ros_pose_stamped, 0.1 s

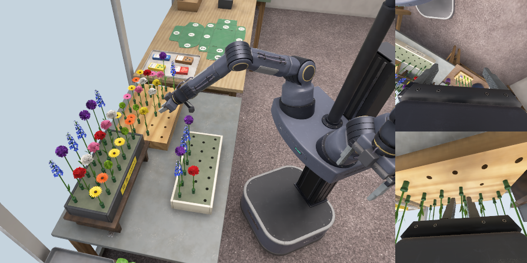R 627 -451 867, 50 -43 -75, 65 76 0, 26. L 301 369 1235, 19 0 -98, 0 100 0, 110. Base. Camera 865 609 1914, -25 -61 -75, -93 37 1
right_pose: {position: {x: 0.6265, y: -0.4512, z: 0.8666}, orientation: {x: 0.323, y: 0.877, z: -0.124, w: 0.333}}
right_gripper: {position: 0.0261}
left_pose: {position: {x: 0.3008, y: 0.3692, z: 1.2346}, orientation: {x: 0.000, y: 0.996, z: 0.000, w: 0.094}}
left_gripper: {position: 0.1100}
base: {forward: 0.0000, left: 0.0000, turn_left: 0.000}

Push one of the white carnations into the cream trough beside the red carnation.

right_pose: {position: {x: 0.6285, y: -0.4536, z: 0.8649}, orientation: {x: 0.323, y: 0.876, z: -0.124, w: 0.335}}
left_pose: {position: {x: 0.3007, y: 0.3695, z: 1.2346}, orientation: {x: 0.000, y: 0.996, z: 0.000, w: 0.094}}
base: {forward: 0.0001, left: 0.0000, turn_left: 0.000}
